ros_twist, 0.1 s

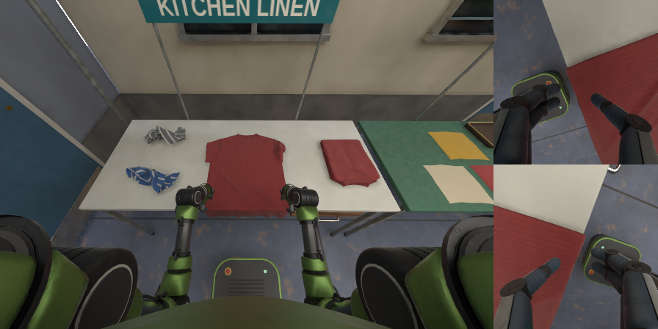R 426 -205 866, 3 -6 -100, -91 -41 0, 45, tips 0 -32 145, 12 31 146, -12 30 146. L 428 202 867, 3 7 -100, 91 -43 0, 45, tips 0 31 145, 12 -31 146, -12 -31 146. Base. Head 0 55. Camera 103 0 1672, 57 0 -82, 0 -100 0

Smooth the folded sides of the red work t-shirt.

right_twist: {linear: {x: 0.138, y: -0.027, z: 0.044}, angular: {x: -0.19, y: -0.19, z: 0.53}}
right_gripper: {position: 0.045}
right_thumb: {thumb_x: 0.000, thumb_y: 0.000, thumb_z: 0.000}
right_index: {index_x: 0.000, index_y: 0.000, index_z: 0.000}
right_middle: {middle_x: 0.000, middle_y: 0.000, middle_z: 0.000}
left_twist: {linear: {x: 0.140, y: 0.060, z: 0.049}, angular: {x: 0.18, y: -0.19, z: -0.53}}
left_gripper: {position: 0.045}
left_thumb: {thumb_x: 0.000, thumb_y: 0.000, thumb_z: 0.000}
left_index: {index_x: 0.000, index_y: 0.000, index_z: 0.000}
left_middle: {middle_x: 0.000, middle_y: 0.000, middle_z: 0.000}
cmd_vel: {linear: {x: 0.000, y: 0.000}, angular: {z: 0.00}}
head: {pan: 0.00, tilt: 0.00}
